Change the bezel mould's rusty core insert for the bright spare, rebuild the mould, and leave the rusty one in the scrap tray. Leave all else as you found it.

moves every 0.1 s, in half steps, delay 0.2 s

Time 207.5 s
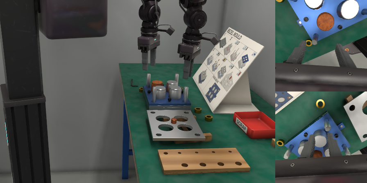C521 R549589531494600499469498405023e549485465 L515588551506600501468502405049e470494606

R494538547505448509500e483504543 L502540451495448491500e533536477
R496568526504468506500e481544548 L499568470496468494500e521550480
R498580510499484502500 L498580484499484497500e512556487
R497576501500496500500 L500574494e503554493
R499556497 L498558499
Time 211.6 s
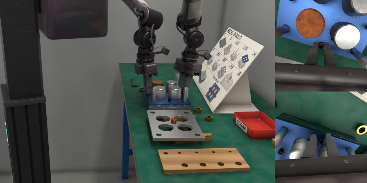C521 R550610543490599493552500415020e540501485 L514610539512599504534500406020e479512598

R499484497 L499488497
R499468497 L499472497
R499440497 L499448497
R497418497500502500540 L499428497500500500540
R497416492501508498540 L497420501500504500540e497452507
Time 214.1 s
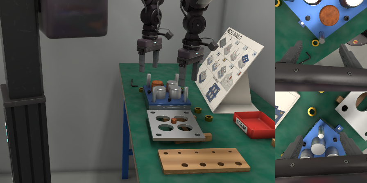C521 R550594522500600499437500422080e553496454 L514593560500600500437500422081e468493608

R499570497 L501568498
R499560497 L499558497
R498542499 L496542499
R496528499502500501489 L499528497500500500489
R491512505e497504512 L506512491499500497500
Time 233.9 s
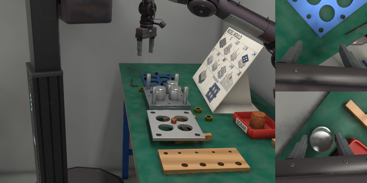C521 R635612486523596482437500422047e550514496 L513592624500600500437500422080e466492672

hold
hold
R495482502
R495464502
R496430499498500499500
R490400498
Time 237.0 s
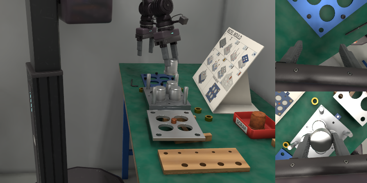C521 R532579539523595481437500422047e548471502 L513592625500600500437500422080e466492672

R467544534e495522582
R484546513e501532546
R496532500e503524519
R499512497e499512508
L497498497
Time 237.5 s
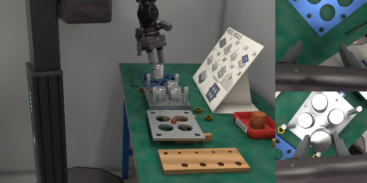C521 R524589548523596481437500423047e547475522 L513592625500600500437500422080e466492672

hold
hold
R498496499
hold
R501500498
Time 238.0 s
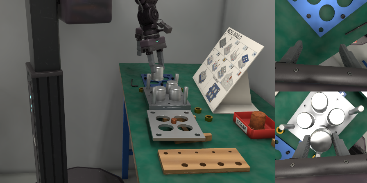C521 R524590548523596482437500423047e547475523 L512592625500600500437500422080e466492672

R501508498
R501522498
R501536498
R498544499
R496544500
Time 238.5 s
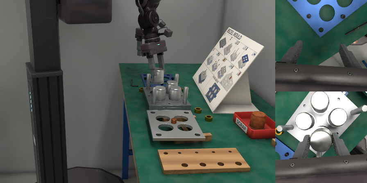C521 R525596548523596481437500423047e548480524 L512592624500600500437500422080e466492672

R496534499
R498522499
R498514499e503528497
R496510499e506528490
R498508499e503520493
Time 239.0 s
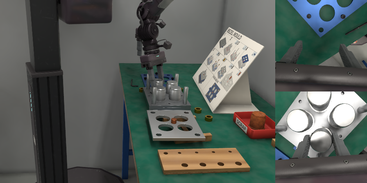C521 R524605548523595481437500423047e549489527 L512591624500600500437500422080e466492672

R500500500
hold
hold
hold
R500502500500500500519
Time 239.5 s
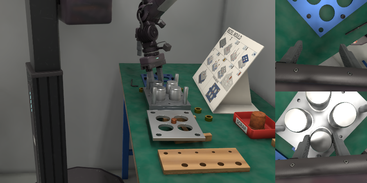C521 R524607548523596481437500423047e550491526 L512592624500600500437500422080e466492672

hold
hold
hold
hold
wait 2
R497500497
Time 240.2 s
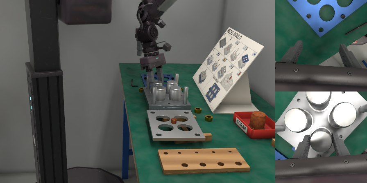C521 R524607548523596482437500422054e550491526 L512592624500600500437500422080e466492672

R497490497
R497476497
R499454497
R498426499
R507420514501500503514
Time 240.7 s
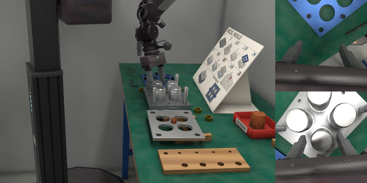C521 R524604548523596481437500422066e550488524 L512592625500600500437500422080e466492672

R524438542506500507500
R538462567508500512500e500470474
R547486581511500515500e500490489
R552498590513500516500
R552502590513500516500
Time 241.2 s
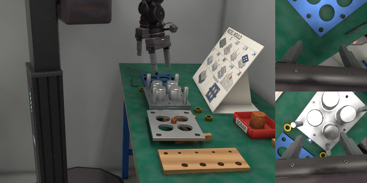C521 R531588559517598486437500422080e549478517 L512591624500600500437500422080e466492672

R549504587514500514500
R544514582512500513500
R537518569511500511500
R524514546508500507500e497514523
R513506522
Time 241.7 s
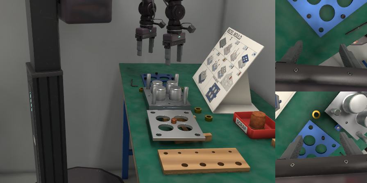C521 R545590583503600497437499422080e550483522 L512592624500600500437500422080e466492672

R503502508502500501500
hold
hold
R500498496
R500506494 L501508498
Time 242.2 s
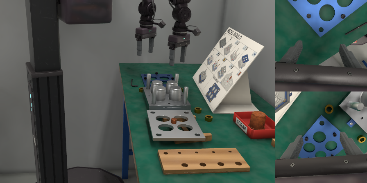C521 R548592588500600500437500422080e549484524 L512592625500600500437500422080e466492672

R500522489501502498500 L503524499500502500500
R500548489 L502550501
R500578494 L500578500
R501592498 L498592499
R498590499 L498592499
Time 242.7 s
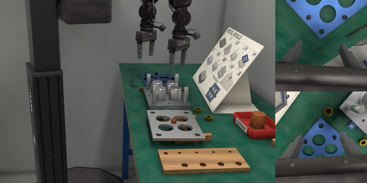C521 R548600586501600500436500423080e550491525 L513600625500600500436500423080e468498671

R498572499e493546523 L498574499e517538485
R497548497e493530517 L499548497e513524488
R495524502502500501489e496518511 L503524493499500497489e511516489
R488510508503498503500 L505510487499498497500
R485500516505498504500 L511500483498496495500
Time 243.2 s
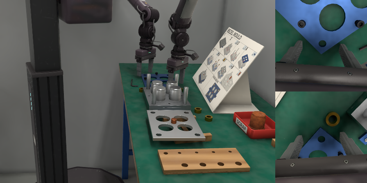C521 R548620586500600500436500423080e549502529 L513620625500600500436500423080e472507668

R484498517505498504500 L514498482498496495500
R481498520 L520498478496498494500
L522496477
R478492522 L522492477
R478484522 L522484477
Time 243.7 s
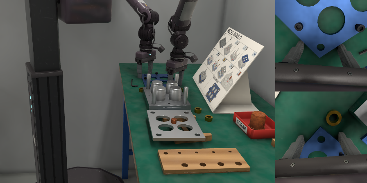C521 R548620587500600500437500423075e548502530 L513620624500600501438500422075e472508667

R478470522 L522468477493500491500
R477450521 L520448478
R475434520508498507500 L518432477
R475428520 L519426475
R477426521e502460490 L520422476e495460507
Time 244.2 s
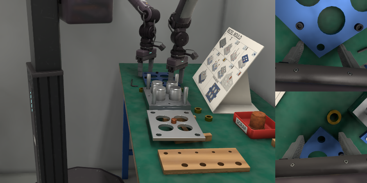C521 R548615587500600499437500422075e549497528 L514615624500600500438500422074e471505669

R478426522e500458489 L522422478
R478426523e500464489 L522422478
R477426521e499464487 L520422478
R477432521 L522430477
R475448520 L520446478
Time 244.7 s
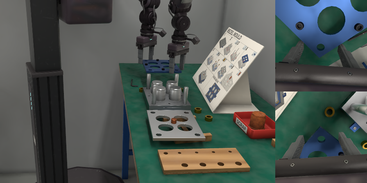C521 R548598587500600499437500422075e549486524 L514598624499600501438500421074e468495671

R476464523 L520462478
L522476478
hold
hold
R477488521
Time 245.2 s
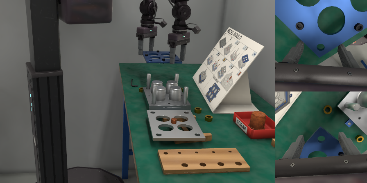C521 R548590587500600499437500422075e549483523 L513590624499600501438500422074e467492672

hold
B499497500
B495489500
B489477500
L521484470 B484466500
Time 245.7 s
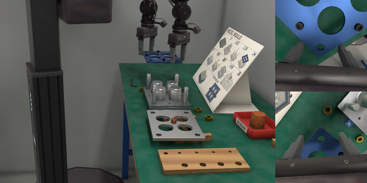C521 R548590586500600499437499423075e549483521 L514591622499600500438500422074e467492670

B480456500
B477449500
B474445500
B474444500
B474444500
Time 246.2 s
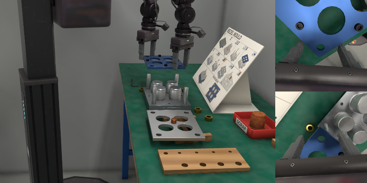C521 R548590558500600499437500422075e550483493 L514590594499600501438500422074e468492643

B476448500
B479454499
B482462499
B487472500
B492484500
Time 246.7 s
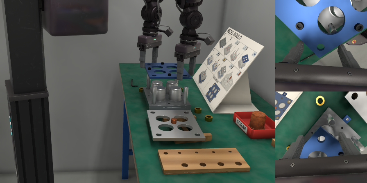C521 R549590527500600500437500423075e550483464 L515590564499600501438500422074e468492613

hold
hold
hold
hold
hold
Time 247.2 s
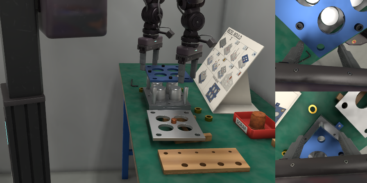C521 R549590524500600499437499423075e550483460 L515591561499600500438500422074e468492609

hold
hold
hold
hold
R478494523 L522490478
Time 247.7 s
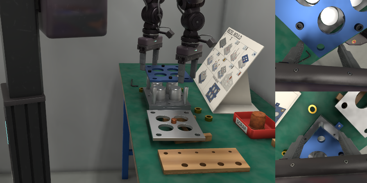C521 R549590523500600499437500423075e550483459 L515590560499600501438500422074e468492609

R478500522508496507500 L520494476
R480506518 L520502471495498491500
R478508517508496507500 L521506470
R477506519 L521504474
R477500521 L520496476494500489500
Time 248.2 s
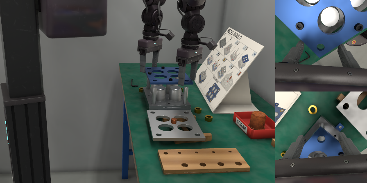C521 R549593523500600499438499422075e550485460 L515594559499600501439500421074e470494608

R477494521 L520490478
L520488478
R477490521
hold
R477490521
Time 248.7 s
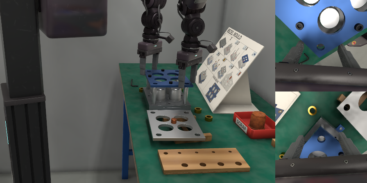C521 R549595523500600499438500422075e550485460 L515595559499600501439500421074e470495608

R475492520 L520488476
R475496518 L520492476
R475498518 L522496477
R477500521 L522496478
R476500523 L522496478
R477498521 L522494478
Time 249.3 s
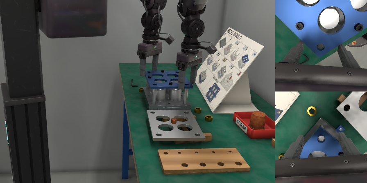C521 R549596523500600499438499422075e551487460 L515597559499600501439500421074e470496607

hold
hold
hold
R477496521 L522492478
R477502521 L522498478
R477510521 L520506478
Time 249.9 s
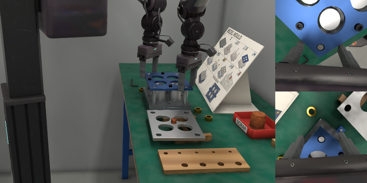C521 R549598523500600499438499422075e551488461 L515598559499600501439500421074e471497607

R477518521 L520514478
R475526520 L522522478
R477528521 L522526478
R476526523 L520522478
R476520523 L520516478
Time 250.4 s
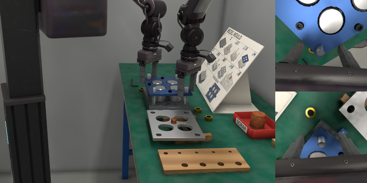C521 R549605523500600499438499422075e551493463 L515606559499600501439500421074e472502606

R477516521 L522512478e509506493
R477512521 L522508478
R473512519508498507505 L519506475493502491505
R476512523 L522506478
L522498477
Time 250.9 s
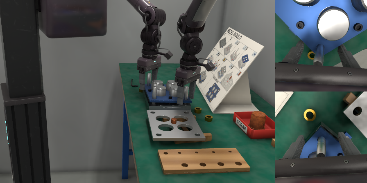C521 R549612523501600499438500422074e550497464 L514613559500600502439501421074e473504605

hold
hold
hold
hold
hold
hold
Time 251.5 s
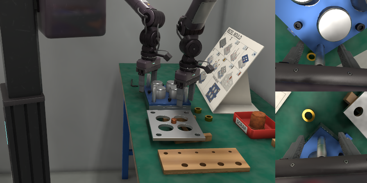C521 R549613523501600500438500422074e550498464 L514613559501600501439501421074e473505605

R483500515506500507510 L517498485493502495510
R491498507505500504500e502496501 L509496493494502498500
R497498501503502503500 L502494501496504499500
R504492495500502500500 L495490507498504499500
R506478491 L490478509
R500460494 L495460502
R497432497 L496432499
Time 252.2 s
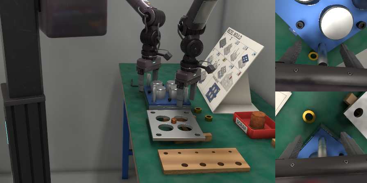C521 R550611522500600500437500422084e551496463 L514611561500600500437500422084e471503607

R498412499500498500460 L500410496500498500460
R498410510501488503460e494446493 L499410487500486500460
R497422523500474504460 L500424472499472497460e501466498
R495452545501450509500 L502454451500450494500e520484487
R494482564502432512500 L505482435500432489460e534504479
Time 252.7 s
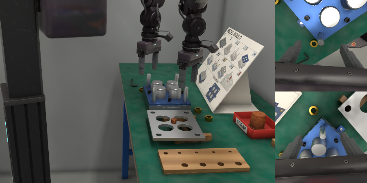C521 R550590525499600500445500416084e550483460 L514590558502600500446501416082e468493609

R496502569504424512460 L505500429498426488460
R495510565504428510466 L505510433496428490470
R495540545503448508500 L501540449495446491500
R496566526503468503500 L500568468498468495500
R497578512504486501500e494572526 L500580485499484497500
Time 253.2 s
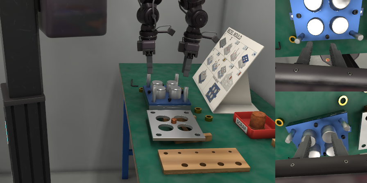C521 R549592541489599498504499400036e544484478 L515592541511599501504501400023e477499602

R499576502e499574513 L498576495e506540491
R499558497e497560507 L498556499e502528494
R497536497e495540507 L498534499e502520494
R497516497 L496516499e501508496
Le501502498
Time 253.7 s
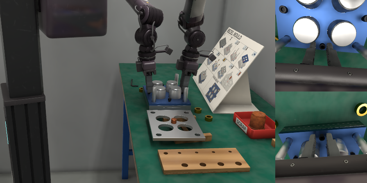C521 R549610543488599499510500401023e543499482 L515610540511599502511500401023e480509599

R499498497500500500500
hold
R501498498500500500493 L499498497500502500493
R503496497500496500500 L496496494
R503494497500492500477 L492496493500504500477
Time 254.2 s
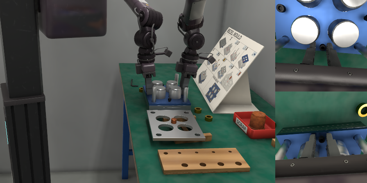C521 R549610543488599499510500401023e543500482 L515610540512599501510500401023e479509599

R503494497
R501496498 L497498497
hold
R501496498501506498500 L499498497500506500500
R501496496501536498500 L498498499500538500500
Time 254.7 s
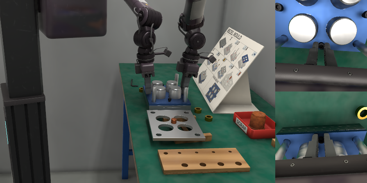C521 R550610543488599498514500401012e542499482 L515610539512599501509500400013e480509599

R500498496500572500500 L498498499500572500500
R500498496500588500500 L499498502500586500500e494474509
R500498496500584500510 L500500500500582500510
R500498496500552500503 L500500500501552498503
R499498497500512500500 L498500499500512500500
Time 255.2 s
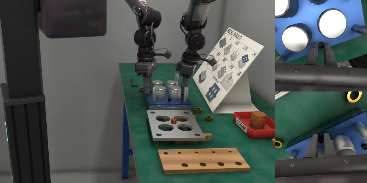C521 R550610542489599505456500410012e546504474 L515610539510599494451500413012e478504601

R501498498500466500500 L499500497500464500500
R497500501500430500500 L500500496502426501500e508520490
R483500504500416500500 L512500492503410499500
R474500505500420500500 L523500492501414498500e520524478
R487500488500450500500 L508500507500446500500e504510495
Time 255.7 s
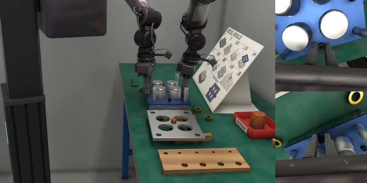C521 R549610543488599501489500401015e544502479 L516610539512599499487500401016e480508599

R508498475e505488493 L487498521
R527498476 L469498518
R540498486 L461500512502500501500
R531498497 L468502500
R512498509 L488502487
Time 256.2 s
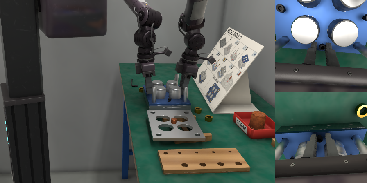C521 R551610542487599500512502401019e544499480 L513610540513599499511498401019e477509601

R486498518 L513502477
R470500516 L530500480
R461500506 L537498489
R458500498 L533498494
R481498488 L510496506
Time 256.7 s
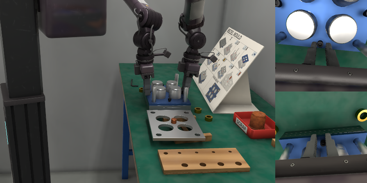C521 R549610543489599497511498401018e542500484 L516611538511599503511502401019e481510597

R503498477 L491496518
R524498477 L474498517
R538498485 L462500513e483494515
R534498496 L467500502
R515498506 L485500490
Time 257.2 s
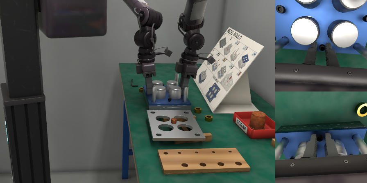C521 R550610542487599500512502401018e544500480 L514610540512599499511498401019e477510601

R490500515 L508500480
R470500520 L524500477
R464500509 L534498486
R456500502 L532498491
R476498490 L514496503
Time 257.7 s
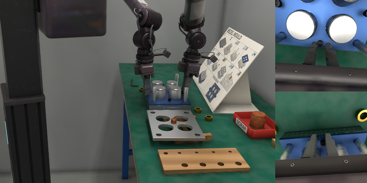C521 R550610544489599497511498401019e542500484 L516611538511599503511502401018e481510597

R498498478 L498496516
R522498477 L477498519
R536498484 L462500513
R535498494 L464500503e497494503
R518500503 L481500493e509498493
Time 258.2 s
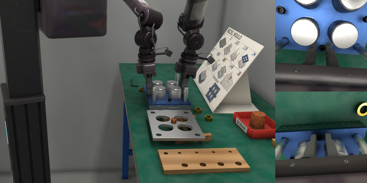C521 R550610542487599500512502401018e544500480 L514610540512599500511498401019e477510601

R495500513 L505500483e521504480
R476498523 L521500474e528506473
R467498513 L531500482
R459498505 L535498488
R473498493e508494490 L519496501
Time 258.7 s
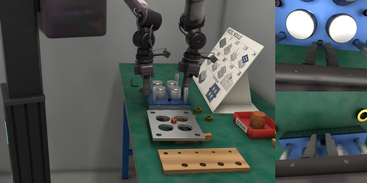C521 R550610544489599497511498401019e541501484 L515611538511599503511502401019e482510597

R493496480 L507496516
R518496477 L480498518
R535498484 L464500514
R536498491 L464500505
R522500500 L475500497
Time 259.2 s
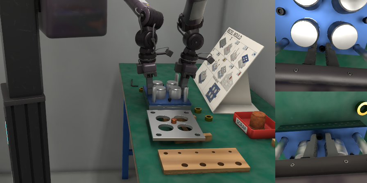C521 R550610542487599500512502401018e544499480 L514610540512599500510498401019e478510601

R501498513 L498500484
R482498523 L517500473
R468498515 L529498481
R457498506 L538498487e517494485
R464498494 L529496499
